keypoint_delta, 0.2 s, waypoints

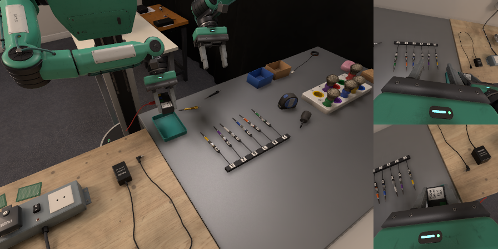R -82 507 576, 22 75 -62, -95 2 -32, 43. L 88 382 653, 16 66 -74, -95 -10 -29, 59. Camera 630, -2 72 70, 100 2 0

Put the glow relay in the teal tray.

R508548507490499495510497500 L500501500
